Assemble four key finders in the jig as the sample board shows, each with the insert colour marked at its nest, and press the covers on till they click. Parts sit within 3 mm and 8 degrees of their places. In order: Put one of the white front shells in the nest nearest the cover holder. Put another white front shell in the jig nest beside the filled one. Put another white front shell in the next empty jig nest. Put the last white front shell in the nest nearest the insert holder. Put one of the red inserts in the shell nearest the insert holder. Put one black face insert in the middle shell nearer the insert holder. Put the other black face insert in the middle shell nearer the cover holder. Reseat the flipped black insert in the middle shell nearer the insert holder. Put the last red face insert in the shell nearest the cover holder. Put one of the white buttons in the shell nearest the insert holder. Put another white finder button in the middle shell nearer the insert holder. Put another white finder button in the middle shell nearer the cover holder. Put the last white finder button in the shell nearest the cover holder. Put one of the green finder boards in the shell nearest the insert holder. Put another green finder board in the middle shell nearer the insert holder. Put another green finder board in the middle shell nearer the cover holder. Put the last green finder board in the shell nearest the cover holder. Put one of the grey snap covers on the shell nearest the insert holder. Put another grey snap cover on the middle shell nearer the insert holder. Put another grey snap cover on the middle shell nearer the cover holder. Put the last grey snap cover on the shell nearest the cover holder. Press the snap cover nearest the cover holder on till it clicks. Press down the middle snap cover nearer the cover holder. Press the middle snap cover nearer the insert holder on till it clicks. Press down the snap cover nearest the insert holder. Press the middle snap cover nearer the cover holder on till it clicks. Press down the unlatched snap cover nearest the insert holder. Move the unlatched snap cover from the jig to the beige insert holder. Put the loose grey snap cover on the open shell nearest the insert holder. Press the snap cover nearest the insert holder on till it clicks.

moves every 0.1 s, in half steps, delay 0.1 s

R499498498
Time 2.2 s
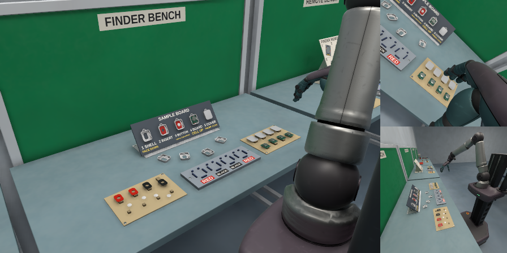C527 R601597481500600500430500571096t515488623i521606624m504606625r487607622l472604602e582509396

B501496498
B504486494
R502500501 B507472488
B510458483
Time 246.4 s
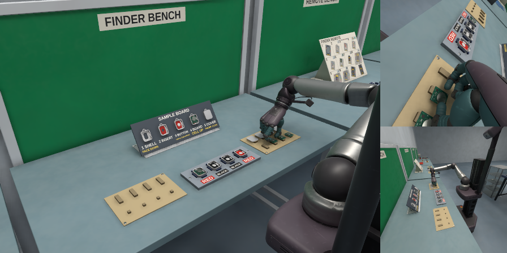C527 R582653516500600500422500437014t517527606i517567607m507543573r490541565l478539559e651589465

R500506498500500500500t500502499i500497499m500500499r500500499l501500499
Rt500500501i500499500m500500501r500499501l501500501
Rt500502500i500498500m500500499r500500499l501500499
Rt500502500i500498500m500500497r500500497l500500498
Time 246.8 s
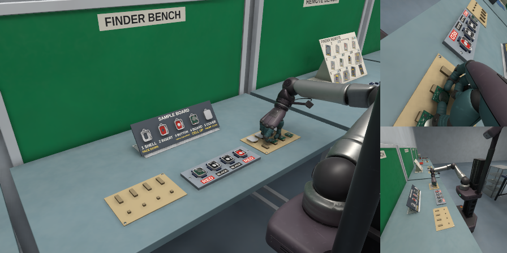C527 R582654516500600500422500437011t517528606i518565607m507543573r490540565l479539559e651589465

Rt500503499
Ri500498500m500500497r500500497l500500497
R498496498i500498500m500500497r500500497
R498484498t500502500m500500497r500501498l500501498
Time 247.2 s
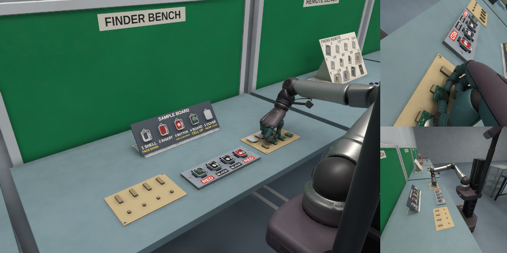C527 R582654516500600500422500437008t517531605i518563607m507544569r490540562l479539556e651589466

R493470493i500498500r500501498e499492496
R473456478t501503500l500501499e495482493
R448450459i501497499m500501499e491472493
R419452439e483464495
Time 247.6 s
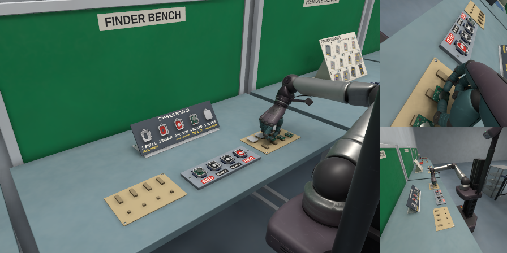C527 R580650514500600500422500437007t517531606i518562607m507544567r490541559l478540554e651588465

R398460425e478462499
R386470415t500503498i500497499
R382478413
R380484410
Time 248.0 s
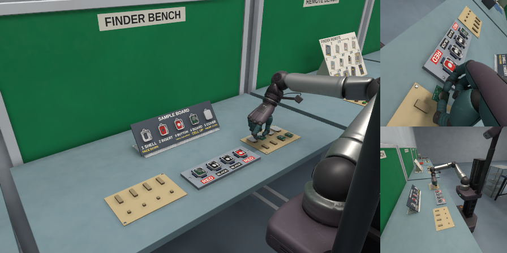C527 R564644504500600500423500437007t518531606i518562608m507544566r490541559l478540554e648582464

R380490410
R380494410500502502500
R380498410
R380502410e435478528
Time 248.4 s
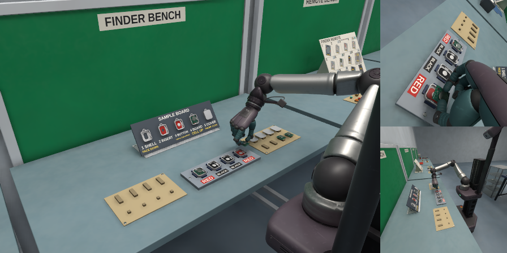C527 R545643490500600500422500437007t518531606i518562608m507544566r490541559l478540554e641577467

R382506411e428480531
R388512416e424484533
R399518423
R422522441
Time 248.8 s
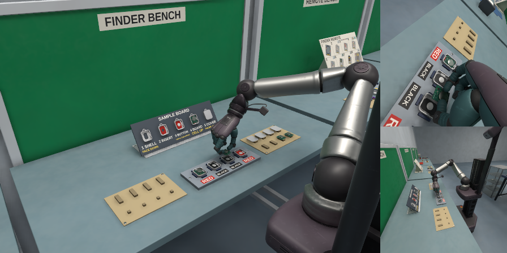C527 R527644477500600500422500437007t518531606i518562608m507544566r490541559l478540554e630573471

R448524457
R473518478
R488510488
hold
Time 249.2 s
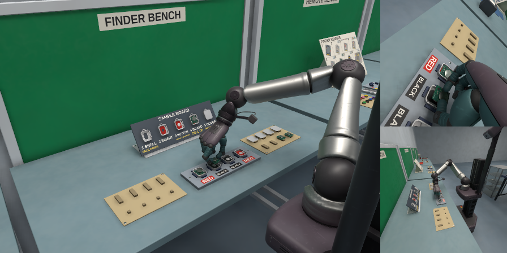C527 R518647471500600500422500437007t518531606i518562608m507544566r490541559l478540554e621572475

hold
hold
R502510500500506500500
R504518503500510500500
R504524503
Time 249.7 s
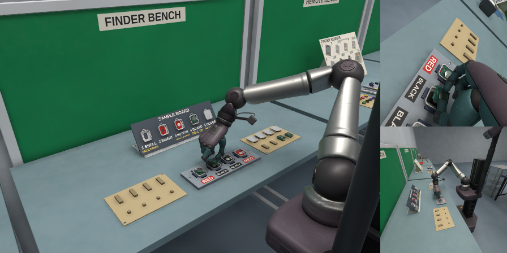C527 R518648470500600500422500438007t518531606i518562608m507544566r490541559l478540554e621572475

R504520503t500502499
Rt500501500i500499500
R500506498t500499500i500501500
R500502498t500496501i500504500
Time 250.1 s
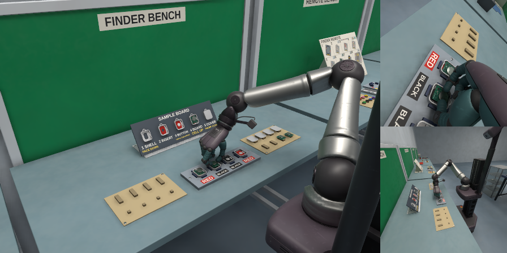C527 R518651471500600500419500441007t518531606i518562608m507544566r490541559l478540554e621572475

Rt500496500
Rm500499503r500500502l500500502
Rm500499505r500499505l501498503
Rm500500506
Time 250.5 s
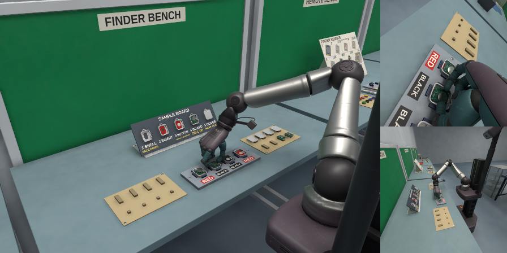C527 R518652471500600500419500441013t518528607i518566608m507544567r490541560l478540554e621572475

Rm500500504l500499502
hold
Rr500500501l500500501
Rm500500501r500500502l500500502
hold
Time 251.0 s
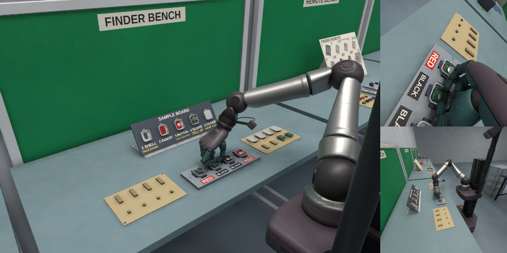C527 R518652471500600500419500441013t518527606i518566608m507544573r490540565l479539558e621572475

hold
R504486501
R509472506t499497500i499503500
R533462521m500500501
R561460540
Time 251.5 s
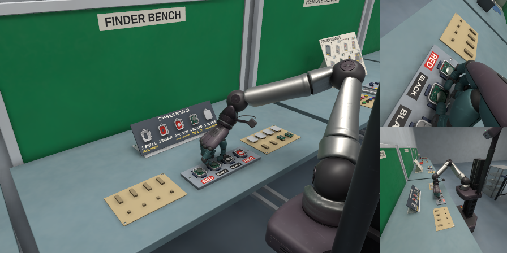C527 R519650471500600500419500441015t517526606i517568608m507544574r490540566l478539559e621572475

R588464560
R606472573
R617480579
R621486582e576528469
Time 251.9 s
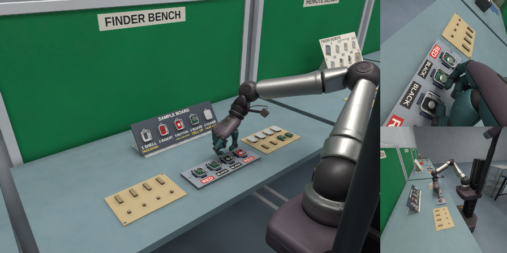C527 R532644480499600500419500441017t517524606i517569608m507544574r490540566l478539559e631572470

R622490584e567532472
R622494584e561532475
R622496584e550530478
R623500582e543528483
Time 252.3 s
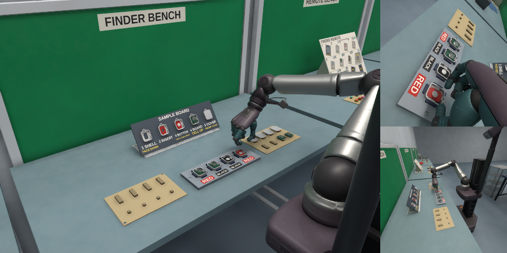C527 R551643494499600500419499441017t517524606i517569608m507544574r490540566l478539559e642577465

R623504582500498498500e536528487
R620506584e530530492
R620510584e525532498
R619514581e520534503
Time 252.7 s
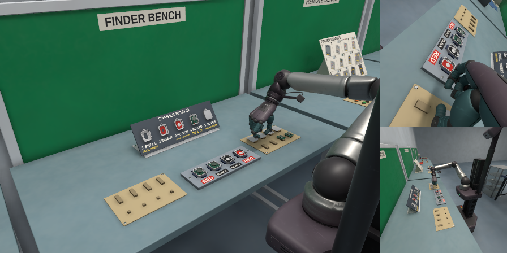C527 R570643507499600500420499440017t517524606i517569608m507544574r490540566l478539559e649582463

R613520577
R601526568
R577532551
R551530534
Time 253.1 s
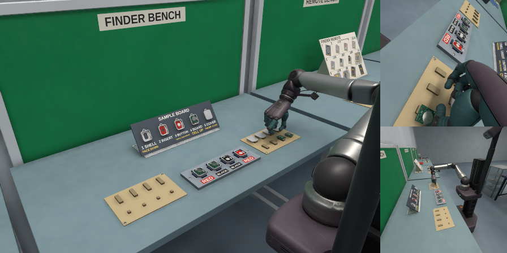C527 R587647519499600500420499440017t517524606i517569608m507544574r490540566l478539559e652587463

R526522516
hold
hold
R500500498
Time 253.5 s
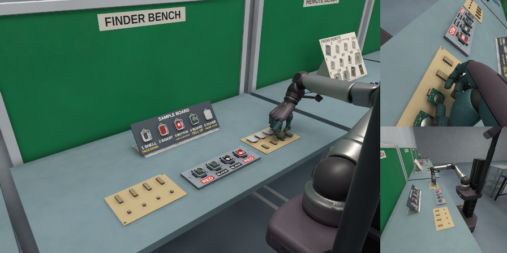C527 R592650522500600500420500440017t517524606i517569608m507544574r490540566l478539559e653590465

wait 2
R498510498500498500500t500502499i500498499
R498518498t500503499i500496499m500500497r500500498l501501498
R498524498t500501500i500499500m499500500r499500500l501500500
R498520498t500503500i500497499m500500498r500500498l501500499
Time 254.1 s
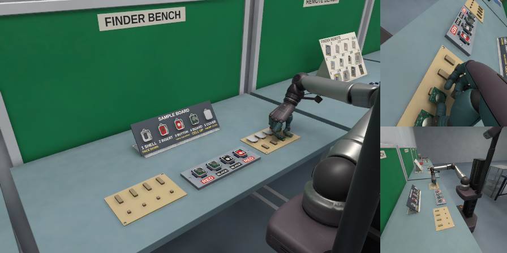C527 R592652522500600500420500440014t517526606i517567607m507544573r490540565l479539558e653591465

R498512498t500500501i500499500m500500501r500500501l500500501
Rt500502499i500497499m500500499r500500499l500500499
Rt501500500i500499500m500500501r500500501l500500501
R501500496t500502500i500498500m500500499r500500499l500500499
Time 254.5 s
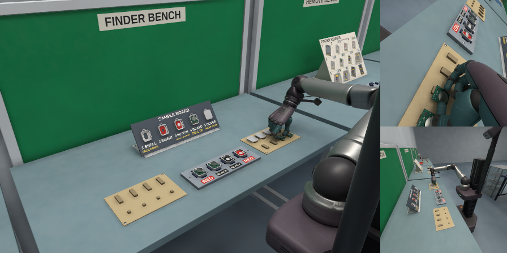C527 R592654522500600500420500440011t517528606i518565607m506543573r490540565l479539558e653592465

Rt500504501i500496501m500500502r500500501l500500501
hold
Rt501500500i500496501
Ri500500501
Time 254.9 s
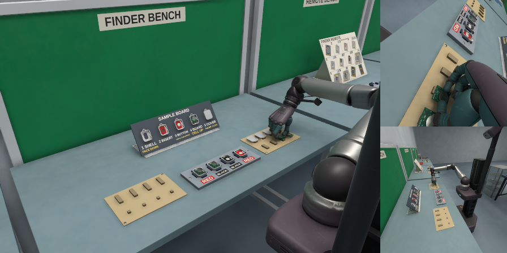C527 R592654522500600500420500440007t517530607i518562608m506543574r490540566l479539559e653592465

Rt500501499i500498499m500500499r500500499
R500498498t500503499m500500497r500500497l501500498
R498488498t500504499i501497499
R495474495t500503499m500500497r500500497l501500497
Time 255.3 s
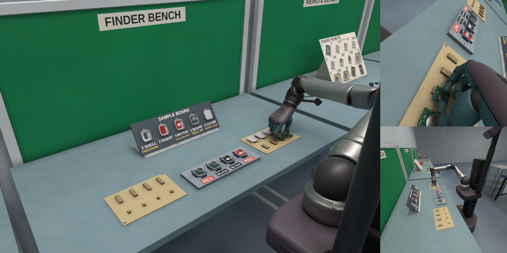C527 R592654522500600500420500440007t518530606i518561608m506543573r490540564l479539558e653592465

R475458482m500500497r500500497
R451448464t500501499i500497499m500500497l500501498e494470489
R422450443m500500497r500501498e492466489
R404458430l500501499e490464488
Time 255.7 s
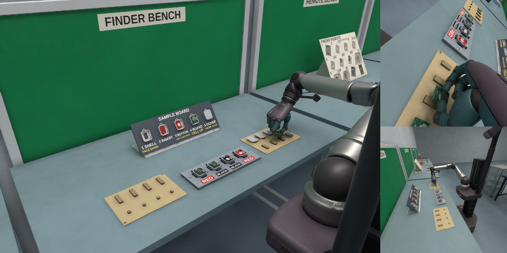C527 R588648520500600500420500440007t518531607i518561608m506543569r490540561l479540555e652589464

R391468422500502500500e485464492
R385478417e480466497
R383484417
R382490415
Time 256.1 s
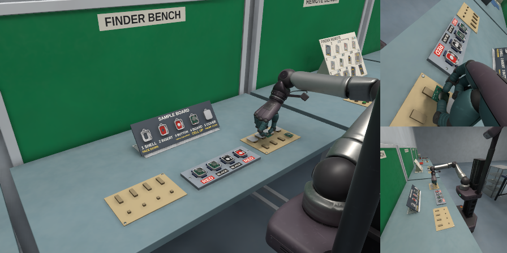C527 R571644508500600500420500440007t518531607i518561608m506543568r490541560l479540555e650583463

R382494415
R382498415500502502500
R384502415
R385506417
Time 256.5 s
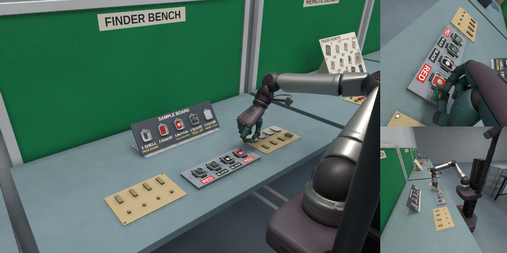C527 R552643495500600500420500440007t518531607i518561608m506543568r490541560l479540555e644578465

R393512422500502500500t500502499i501496498e445482528
R404518430m500501500
R427522446m500501499r499501499l500500499
R449524462500502502500
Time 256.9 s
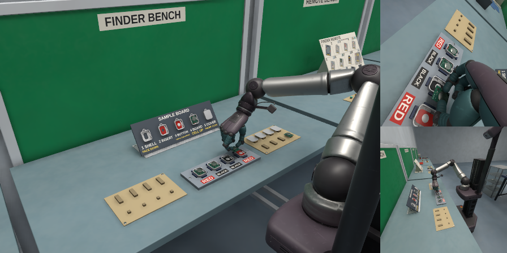C527 R536645484501600500419501441007t518531607i518561608m506544567r490541560l479540555e636574469

R473518478i500497499
Rt500501499
Rm500500501
Ri501497498r500500501l501500501
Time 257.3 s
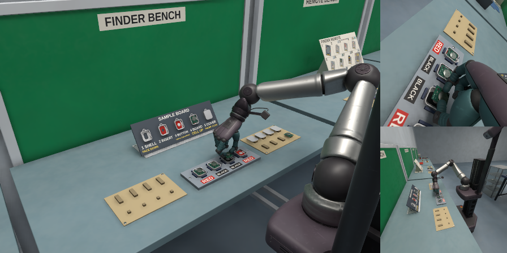C527 R531648480500600500419500442007t518531607i518561608m506544567r490542559l478540554e632574471

hold
R500498500
R500500500
R502508500
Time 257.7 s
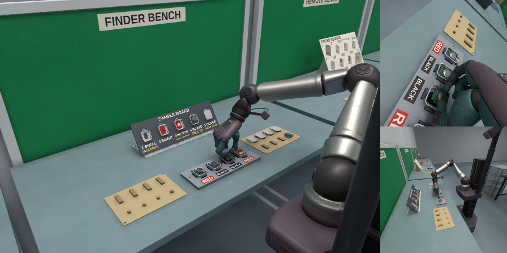C527 R531648480500600500419500442007t518531607i518561608m506544568r490542560l479540555e632574471

R502518502
R502522500
R502520500i500498499
Ri500499500
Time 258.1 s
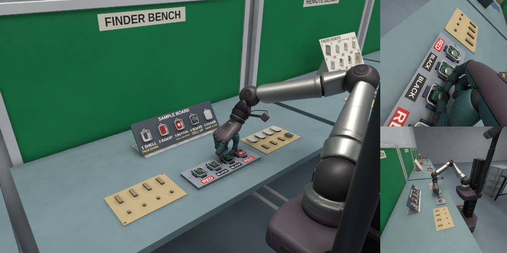C527 R531650481500600500419500442007t518531607i518561608m506544568r490542560l479540555e631575472

R500506498t500499500i500501500
Rt500496501i500503500
R500500498t500495502i500504500
Rt500497500i500504500m500500503r500500502l500500502
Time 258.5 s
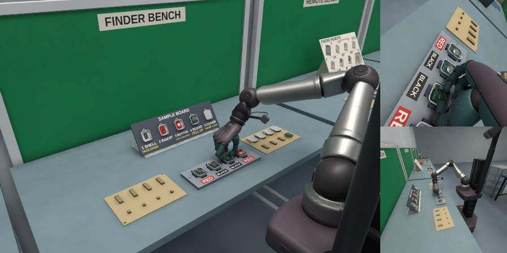C527 R531652481500600500419500442010t518528607i518563608m506544568r490542560l479540555e631576472

Ri499503500m500499504
Rr500500502
Rm500500502r500500502l500500501
Rm500500502r500499503l500499502
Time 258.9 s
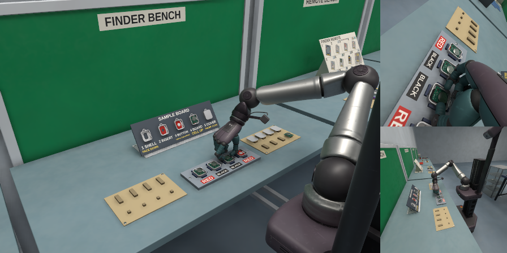C527 R531652481500600500419500442013t518527607i517567608m506543571r490542563l478540557e631576472

Rt499501500r500500502
Rr500499501
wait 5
Rm500500501r500500501l501500501
hold
R500496498
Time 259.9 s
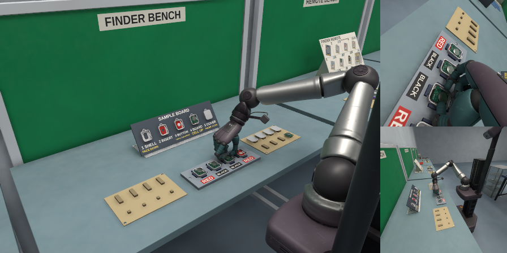C527 R531652481500600500419500442013t517528607i517567608m506543573r490540565l479539559e631576472

R502486498
R510472504t500497500i500502500
R531462519
R559460538
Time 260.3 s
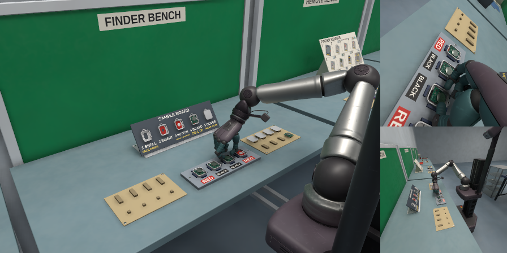C527 R531649481500600500419500442014t517526607i517568608m506543574r490540566l479539559e632575472

R586466558
R603472569
R612480574
R615486577e555526474
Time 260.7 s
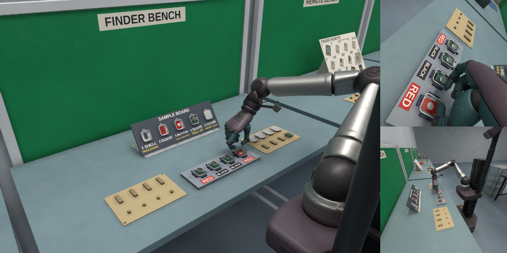C527 R544644490500600500419500442016t517525607i517569608m506543574r490540566l479539559e639575467

R617490577e550530479
R619494577500498498500
R619498577
R619500577
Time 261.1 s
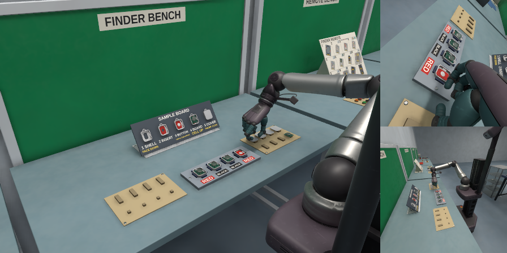C527 R563643502500600500419500442016t517525607i517569608m506543574r490540566l479539559e647580463

R617504577
R617506577
R617510577500498500500
R615516577e510538514
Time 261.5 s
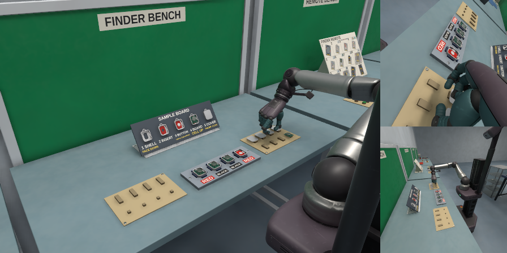C527 R581643515500600500419500441016t517525607i517569608m506543574r490540566l479539559e651584462

R606522571e507542517
R594528561e503540521
R568530545e499532516
R544528527502498498500e500524512
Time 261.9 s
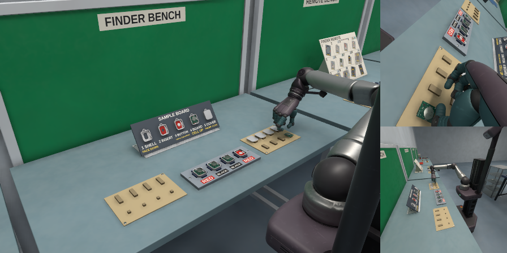C527 R598647526499600500419499441016t517525607i517569608m506543574r490540566l479539559e653590464

R522520514
hold
hold
R500500498
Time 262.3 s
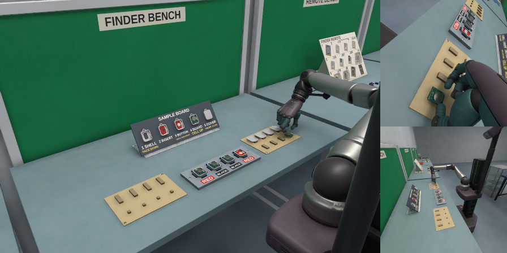C527 R602650529500600500420500440016t517525607i517569608m506543574r490540566l479539559e653593466

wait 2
R499504496500498500500t500501499i500499499
R497508493500494500500t500504499i500497499m500500499r500500499l500500499
R495514493t500503500i500497500m500500501r500500501l500500501
R495518493500494500500t500502500i500498500m500500499r500500499l500500499
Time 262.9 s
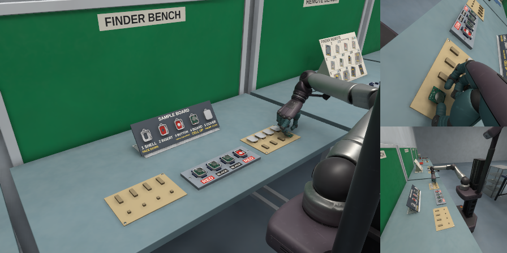C527 R602651528500600500421500439013t517527606i517567607m506543573r490540566l479539559e653593466

R497518495t500502499i500498499m500500497r500500497l500500498
R499514496t500499500i500499500m499500500r500500499l501500500
R500508498t500501499i500497499m500500499r500500499l500500499
Rt500499501i500501501m500500502r500500502l500500502
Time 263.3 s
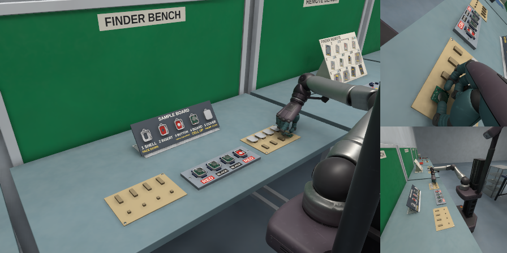C527 R601654528500600500422500437011t517528606i518565607m506543572r490540564l479539558e653594467

Rl500500501
Rt500504501i500496501m500500502
hold
hold
